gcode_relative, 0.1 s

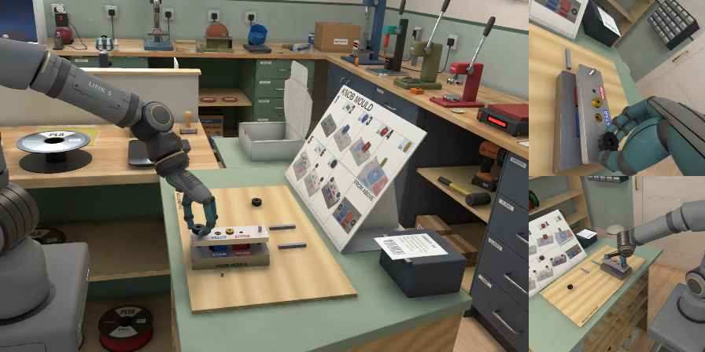R 396 29 940, -1 1 -100, 66 -75 -1, 20, tips 12 23 104, 20 56 105, 6 55 105. Base. Camera 305 -785 1398, 24 89 -39, 97 -23 5

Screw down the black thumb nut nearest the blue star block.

G91 G1 X-0.1 Y0.5 Z-0.4 A0.2 B0.0 C-12.8 S5.1
